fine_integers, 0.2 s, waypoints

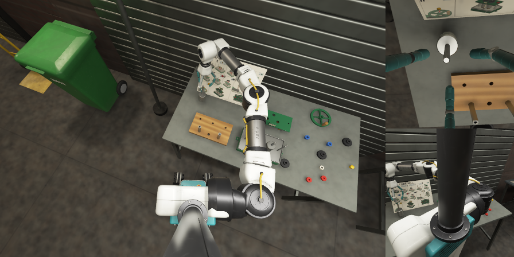R 704 -53 200, 0 0 -100, -80 -60 0, 70, tips 0 -41 199, 36 21 200, -36 21 199. Base. Camera 36 -4 1145, 36 1 -93, 3 -100 0
70377,-5326,20035,28052,-14066,-14,7007,0,-4149,19927,3585,2079,19960,-3573,2085,19945,0,0,0

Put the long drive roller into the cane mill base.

70819,-5119,16702,28045,-14056,-19,7031,0,-4085,19922,3612,2101,19964,-3575,2065,19950,-2,-1,0
